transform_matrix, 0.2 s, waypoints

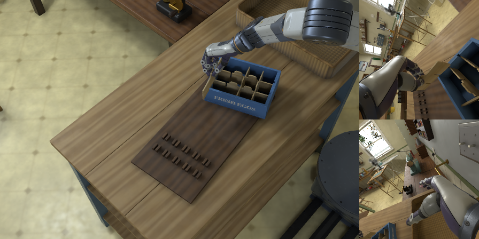R 507 -35 379, 33 82 -46, 92 -40 -4, 96, tips 15 -12 123, 21 106 124, 4 106 125, -13 107 122, -28 104 102. L 505 518 176, -6 39 -92, -94 -32 -7, 0, tips 15 -41 124, 24 -55 125, 6 -55 125, -10 -41 57, -22 -42 51. Base. Camera -134 1182 1281, 43 -35 -83, -68 -74 -5
right matrix: 0.217 0.917 0.334 0.507 0.412 -0.396 0.821 -0.035 0.885 -0.041 -0.464 0.379; gripper: 0.096; thumb: 0.015 -0.012 0.123; index: 0.021 0.106 0.124; middle: 0.004 0.106 0.125; ring: -0.013 0.107 0.122; little: -0.028 0.104 0.102
left matrix: 0.325 -0.944 -0.062 0.505 -0.861 -0.323 0.393 0.518 -0.391 -0.074 -0.918 0.176; gripper: 0.000; thumb: 0.015 -0.041 0.124; index: 0.024 -0.055 0.125; middle: 0.006 -0.055 0.125; ring: -0.010 -0.041 0.057; little: -0.022 -0.042 0.051
base: 0.000 0.000 0.000

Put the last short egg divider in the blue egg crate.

right matrix: 0.217 0.917 0.334 0.507 0.412 -0.396 0.821 -0.035 0.885 -0.040 -0.464 0.379
left matrix: 0.352 -0.933 -0.073 0.505 -0.856 -0.353 0.377 0.475 -0.378 -0.070 -0.923 0.175; thumb: 0.016 -0.053 0.120; index: 0.023 -0.049 0.123; middle: 0.006 -0.049 0.123; ring: -0.010 -0.042 0.056; little: -0.021 -0.042 0.050
